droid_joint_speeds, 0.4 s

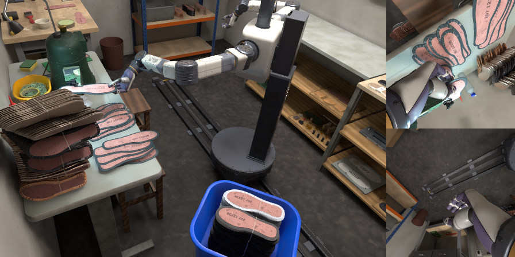R joints 71 106 -74 117 -104 55 32, 460 -564 884, 92 -23 -31, -30 8 -95, 21, tips 15 29 125, 21 65 125, 4 65 125, -12 65 122, -28 67 109. L joints 99 67 -111 91 -147 87 99, 576 623 907, 38 91 13, 1 -15 99, 0, tips 15 -37 124, 21 -52 125, 4 -52 124, -12 -50 122, -28 -50 109. Torso joints 537. Base. Camera -269 1544 1706, 30 -70 -65, -89 -44 6

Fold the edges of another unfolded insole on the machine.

[0.00, 0.00, 0.00, 0.00, 0.00, 0.00, 0.00, 0.78, 0.000, 0.000, 0.000, 0.000, 0.000, 0.000, 0.000, 0.000, 0.000, 0.000, 0.000, 0.000, 0.000, 0.000, 0.000, 0.04, 0.29, -0.01, 0.31, -0.13, -0.15, -0.13, 1.00, 0.000, 0.000, 0.000, 0.000, 0.000, 0.000, 0.000, 0.000, 0.000, 0.000, 0.000, 0.000, 0.000, 0.000, 0.000, 0.000, 0.000, 0.000, 0.000]
